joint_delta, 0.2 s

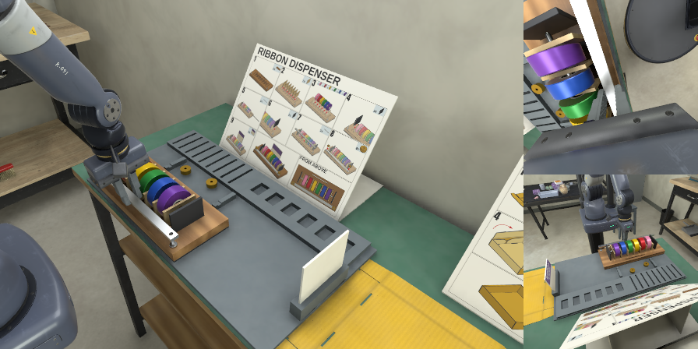R joints -20 31 119 -5 25 114, 372 104 74, 11 0 -99, -99 0 -11, 17. Torso joints 539. Base. Camera 121 -549 637, 55 56 -61, 72 -70 1

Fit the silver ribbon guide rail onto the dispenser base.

R499515500498485503491 B500500500
